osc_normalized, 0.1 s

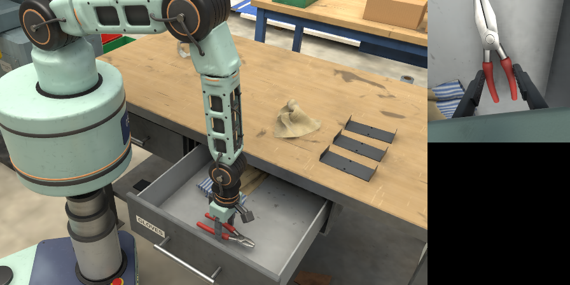R 409 -298 24, 0 0 -100, -71 -71 0, 50. Camera 233 -1007 875, 15 79 -60, 98 -18 2

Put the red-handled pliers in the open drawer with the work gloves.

[0.000, 0.000, -0.036, 0.000, 0.000, 0.000, 0.00]
